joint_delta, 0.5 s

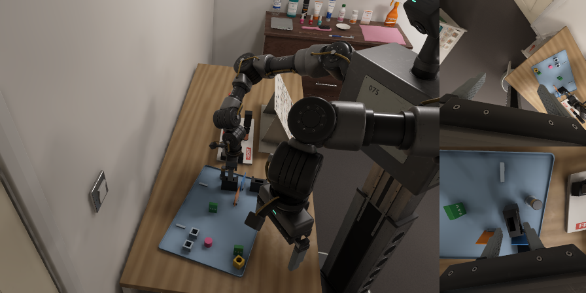R joints 40 60 -76 102 -63 -28 -25, 356 -414 876, 0 0 -100, -54 -84 0, 45. L joints 127 9 -127 71 -74 44 146, 608 177 1339, 0 0 -100, 0 -100 0, 110. Torso joints 934. Base. Camera 929 482 1952, -37 -65 -66, -89 46 5

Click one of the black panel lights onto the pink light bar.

R493496499489514498489500 B500500500
